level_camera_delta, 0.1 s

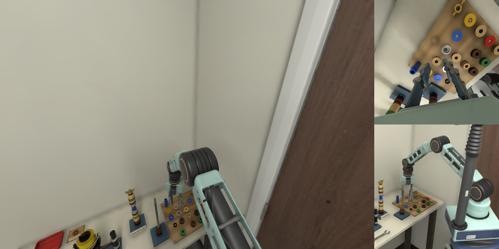R -71 744 538, 0 100 0, 99 0 -16, 41. Base. Camera 800, 0 38 93, 100 0 0

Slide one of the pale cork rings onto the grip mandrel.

R500503500 B500500500
